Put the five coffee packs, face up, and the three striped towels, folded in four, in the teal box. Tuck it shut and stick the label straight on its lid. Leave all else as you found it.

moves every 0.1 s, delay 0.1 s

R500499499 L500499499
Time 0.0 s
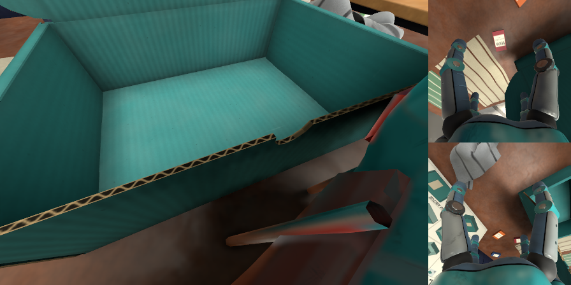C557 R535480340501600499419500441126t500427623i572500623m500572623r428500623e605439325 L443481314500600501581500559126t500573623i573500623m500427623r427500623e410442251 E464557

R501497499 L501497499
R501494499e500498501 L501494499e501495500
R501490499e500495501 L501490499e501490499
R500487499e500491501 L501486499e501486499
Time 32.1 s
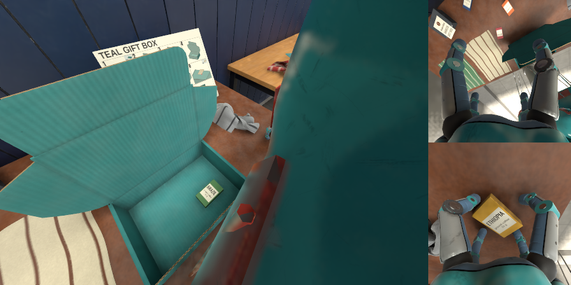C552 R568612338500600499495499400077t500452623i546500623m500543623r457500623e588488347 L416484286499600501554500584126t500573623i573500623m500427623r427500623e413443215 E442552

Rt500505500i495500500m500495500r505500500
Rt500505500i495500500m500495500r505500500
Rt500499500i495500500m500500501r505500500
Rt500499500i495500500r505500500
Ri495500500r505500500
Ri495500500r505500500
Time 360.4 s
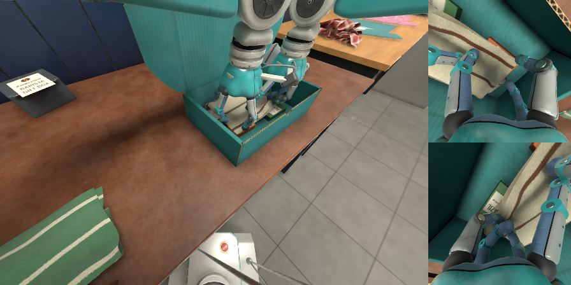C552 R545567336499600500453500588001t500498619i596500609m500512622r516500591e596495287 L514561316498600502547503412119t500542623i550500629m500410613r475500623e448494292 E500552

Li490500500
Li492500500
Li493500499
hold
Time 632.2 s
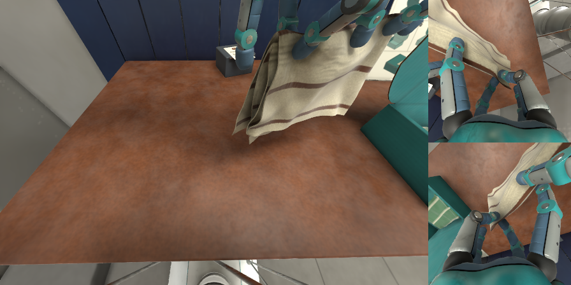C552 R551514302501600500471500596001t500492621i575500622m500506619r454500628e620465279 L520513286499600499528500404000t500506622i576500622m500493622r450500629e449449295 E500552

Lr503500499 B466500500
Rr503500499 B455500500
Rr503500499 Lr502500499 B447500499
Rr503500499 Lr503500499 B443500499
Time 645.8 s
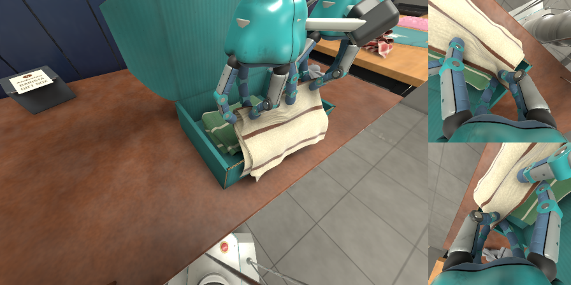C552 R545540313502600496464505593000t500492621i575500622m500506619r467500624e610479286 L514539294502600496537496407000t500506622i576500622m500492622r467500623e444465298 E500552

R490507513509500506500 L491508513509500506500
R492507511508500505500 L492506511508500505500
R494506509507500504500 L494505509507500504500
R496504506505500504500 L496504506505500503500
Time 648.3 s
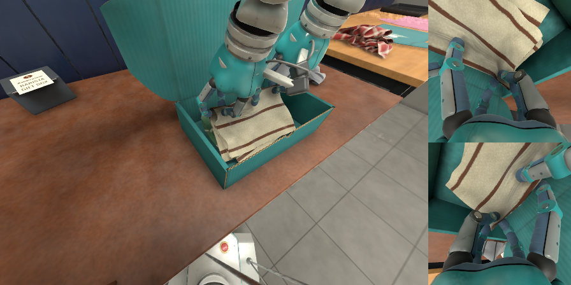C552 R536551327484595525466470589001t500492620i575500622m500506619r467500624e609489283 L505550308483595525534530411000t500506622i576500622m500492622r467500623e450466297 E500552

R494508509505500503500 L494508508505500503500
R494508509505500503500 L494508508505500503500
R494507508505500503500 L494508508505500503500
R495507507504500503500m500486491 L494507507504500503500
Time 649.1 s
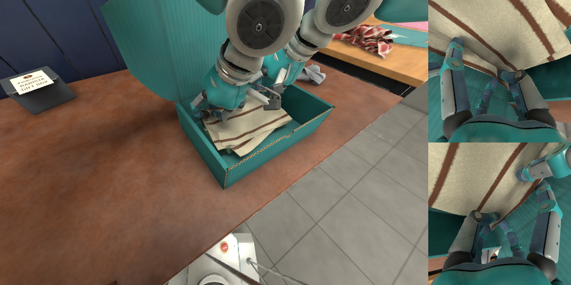C552 R531558334477590537469457585001t500492620i575500622m500506619r467500624e607495282 L501557315476590537531543415000t500505622i576500622m500492622r467500623e453469296 E500552

hold
hold
L500498499
hold
Lt500494496m500510494
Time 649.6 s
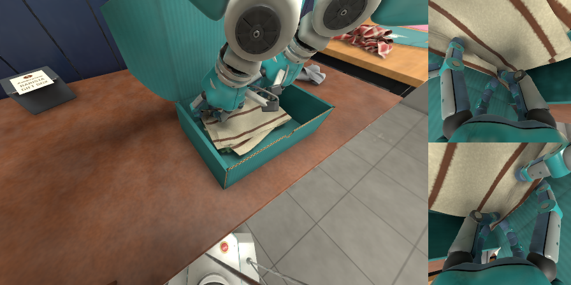C552 R531558335477590537469457585001t500492620i575500622m500506619r467500624e607495282 L501557316477590537531543415000t500505622i576500622m500492622r467500623e453469296 E500552

Lt500505499m500496500
hold
Lt500505499
Lt500508501m500495501
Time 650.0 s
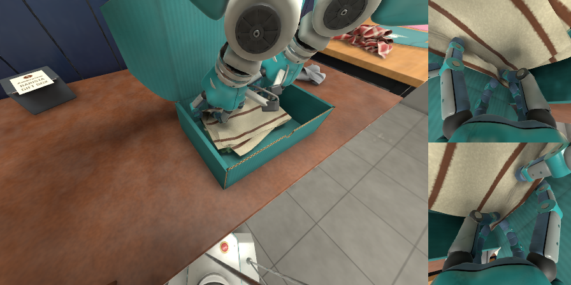C552 R531558335477590537469457585001t500492620i575500622m500506619r467500624e607495282 L501557316477590537531543415006t500510621i576500622m500490622r467500623e453469296 E500552

Lt500509501m500494501
Lt500510502m500494501
Lt500509502
hold
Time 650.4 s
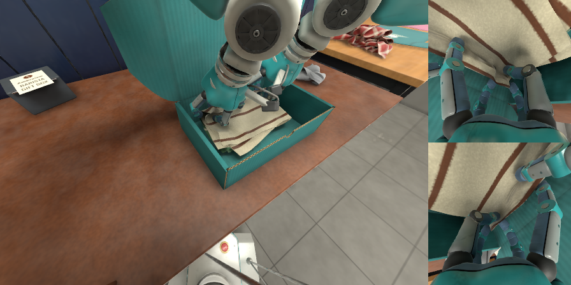C552 R531558335477590537469457585001t500492620i575500622m500506619r467500624e607495282 L501557316477590537531543415023t500520622i576500622m500484623r467500623e453469296 E500552

hold
hold
Rt500505497m500494498
Rt500492501m500506502
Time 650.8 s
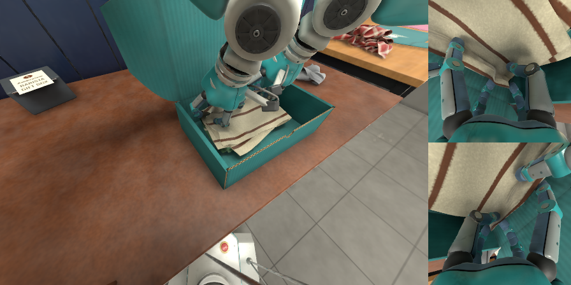C552 R531558335477590537469457585001t500492620i575500622m500506620r467500624e607495282 L501557316477590537531543415029t500524623i576500622m500482623r467500623e453469296 E500552

hold
Rt500491502
Rt500490502m500506502
Rt500491502m500507502
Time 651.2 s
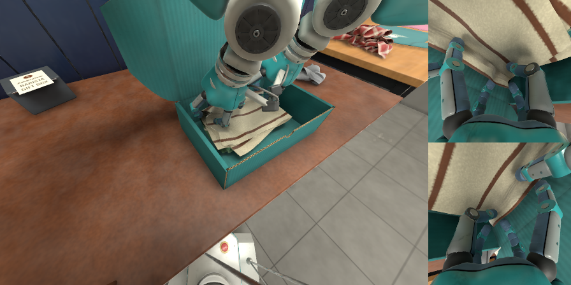C552 R531558335477590537469457585015t500483622i575500622m500511621r467500624e607495282 L501557316477590537531543415029t500525623i576500622m500482623r467500623e453469296 E500552

hold
Rt500497500m500504501
hold
hold
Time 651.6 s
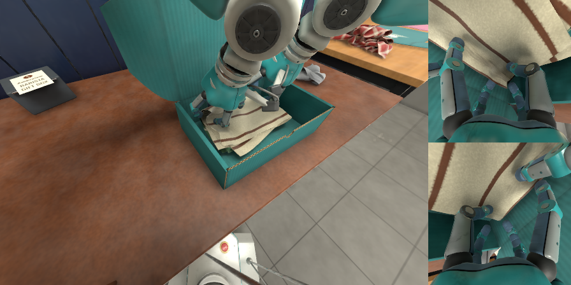C552 R531558335477590537469457585029t500475623i575500622m500517623r467500624e607495282 L501557316477590537531543415029t500525623i576500622m500482623r467500623e453469296 E500552

hold
R500496500 L499496500
R500492500 L499492500
R500488500 L500488500
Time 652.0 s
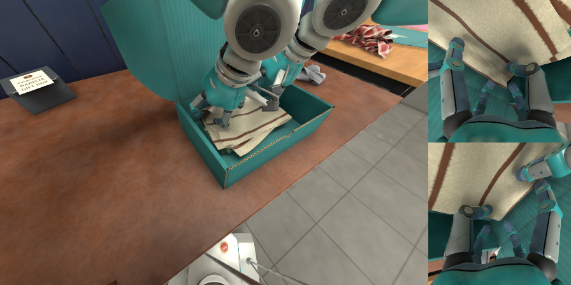C552 R531557335477590537469457585030t500475623i575500622m500518623r467500624e607494283 L501557316477590537531543415029t500525623i576500622m500482623r467500623e452468296 E500552

R499486499500499500500 L500485499
R499484499 L500484499
R500488499 L500489499
L500495499
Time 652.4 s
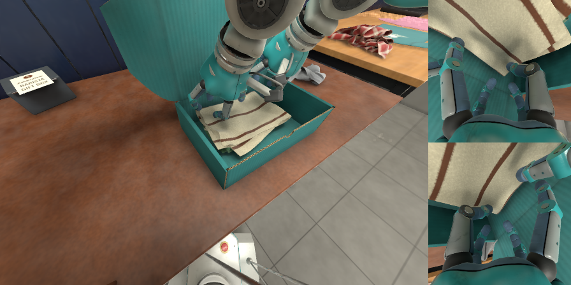C552 R531552335476590537468457584030t500475623i575500622m500518623r467500624e608492283 L501551316477590537531543415029t500525623i576500622m500482623r467500623e451464297 E500552

L500498499
hold
R500494499 L500495499
R501489498 L501489498
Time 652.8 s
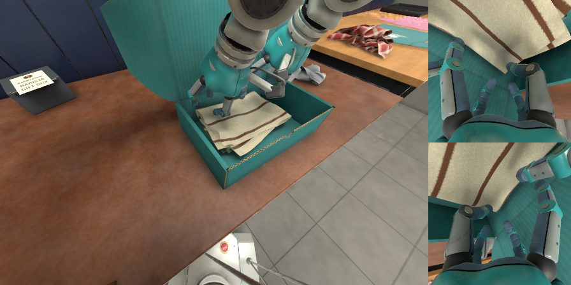C552 R531551335476590537468457585030t500475623i575500622m500518623r467500624e608491283 L501550316477590537531543415029t500525623i576500622m500482623r467500623e451464297 E500552

R502482496499500499500 L502482496499500499500
R503477494498500499500 L504477494498500499500
R505473490497501498500 L505474492497500498500
R508472486494501496500 L507473488495500497500
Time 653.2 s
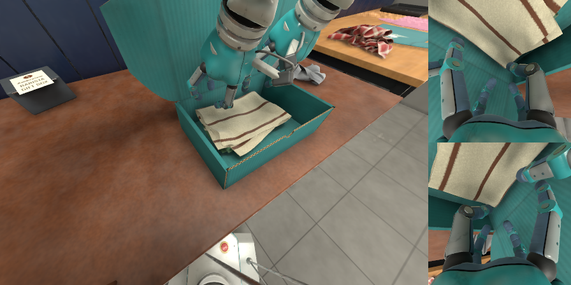C552 R532543333477591535468459586030t500475623i575500622m500518623r467500624e610486284 L502543314478591535532541414029t500525623i576500622m500482623r467500623e449458297 E500552

R510472484492500495500 L509474485493500496500
R511475481490500494500 L510476483491500494500
R511480484490500493500 L511477481489500493500
R509485490492499492500 L511477480488499493500
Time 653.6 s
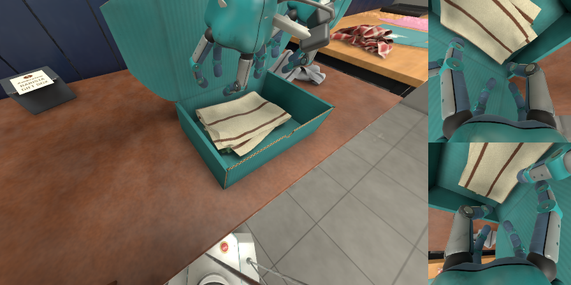C552 R537532326485596523466473590030t500475623i575500622m500518623r467500624e611478285 L506532307485596524534528410029t500525623i576500622m500482623r467500623e446453297 E500552

R514492500494499492500 L508479479489498493500
R521497510496499494500 L503481478491498494500
R526499517498498495500 L499485480493498495500
R527499518500498496500 L497488483495498496500
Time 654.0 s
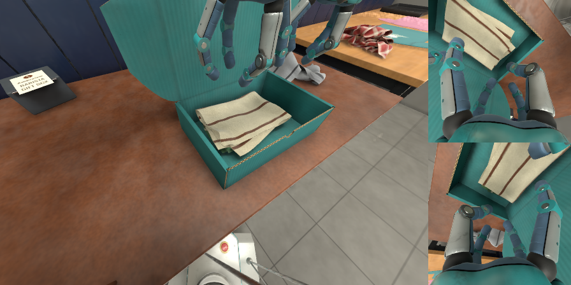C552 R544530328495599515462484591030t500475623i575500622m500518623r467500624e612475285 L509523298494599509538510408029t500525623i576500622m500482623r467500623e441452298 E500552

R527499518500498497500 L495491485496498497500
R528499518 L493493487497498498500
R527499518500499499500 L492495488497498499500
R527499518500498498500 L492495489498498499500
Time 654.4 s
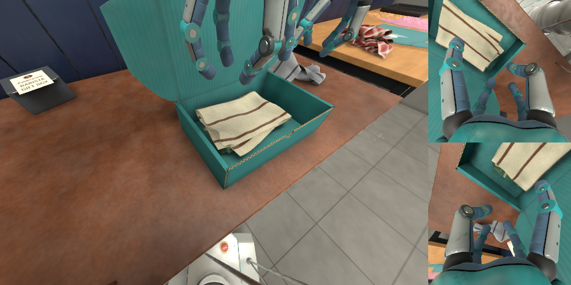C552 R557530336498599514459486590030t500475623i575500622m500518623r467500624e615473283 L506520292498600503541503409029t500525623i576500622m500482623r467500623e436451298 E500552

R527500519e505494497 L492496490498498499500
R527500519500498499500 L491497491499498499500
R525499517500498499500 L492498492499498500500
R521499514 L493498494500498500500
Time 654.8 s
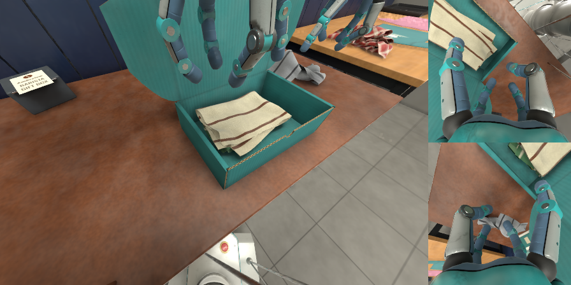C552 R569531344499599513456488589030t500475623i575500622m500518623r467500624e617472282 L503519288500600501544501410029t500525623i576500622m500482623r467500623e432450298 E500552

R516500510501499500500 L494498495
R512500507 L495498496500499500500
R507499504500499500500 L497499497
hold
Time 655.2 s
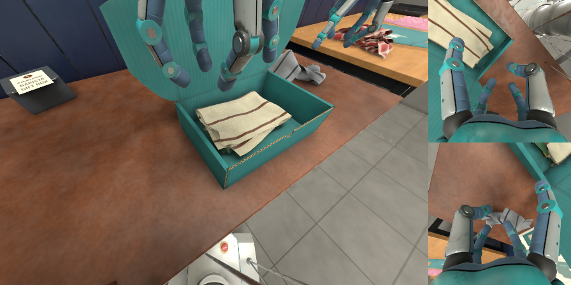C552 R576531349499599514454487588030t500475623i575500622m500518623r467500624e617472282 L500519286500600500546500411029t500525623i576500622m500482623r467500623e430450298 E500552

hold
hold
R500498499
hold
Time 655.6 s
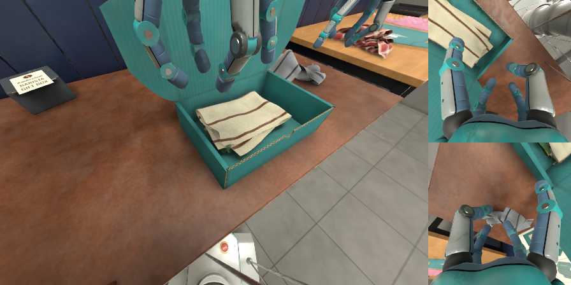C552 R576531349499599513454488588030t500475623i575500622m500518623r467500624e617472282 L500519286500600500546500411029t500525623i576500622m500482623r467500623e430450298 E500552

R501498498 L501498499 B500500501
R502498497 L502498498 B501500503
R503499495500501500500 L502499497500501500500 B502500507
R504499495 L502499497 B502500511
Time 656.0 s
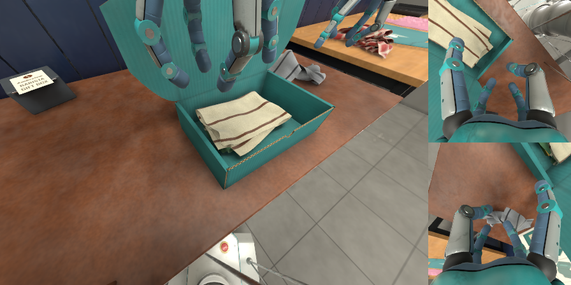C552 R576531348499599513454488588030t500475623i575500622m500518623r467500624e618472282 L501519286500600500546500411029t500525623i576500622m500482623r467500623e431450298 E500552

R505498493500501500500 L502499495500501500500 B503500514
R507498490501502500500 L503498494500502500500 B504501516
R510499488500503500500 L505499495500502500500 B504502518
R512499486500503500500 L507499494500503500500 B504502519
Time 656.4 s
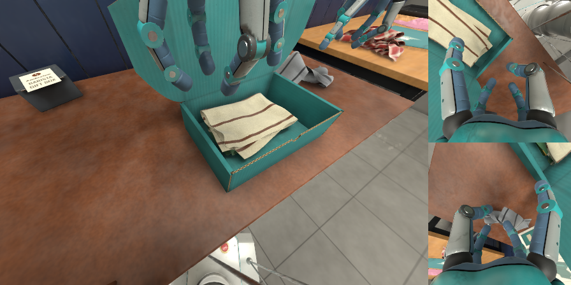C552 R579531345500599514456487589030t500475623i575500622m500518623r467500624e622471279 L502519284500600500544500410029t500525623i576500622m500482623r467500623e432450298 E500552

R514499484500503500500 L508498493500504500500 B505503519
R516499482500504500500 L508498492500504500500 B506504520
R517500481500504500500 L508499493500504500500 B506505520
R518499480500504500500 L509499493500504500500 B506506519
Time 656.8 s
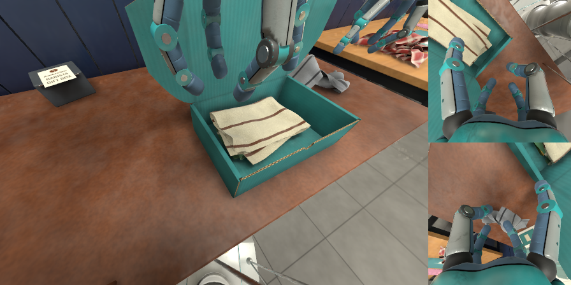C552 R586531338501599514461487591030t500475623i575500622m500518623r467500624e629470273 L505519281500600500539500408029t500525623i576500622m500482623r467500623e436450298 E500552

R518499478499504500500 L510499492500504500500 B506507519
R518498478500505500500 L509499491500505500500 B505508517
R517499478500505500500 L509499492500505500500 B504509516
R516499478500504500500 L509498492501504500500 B504510517
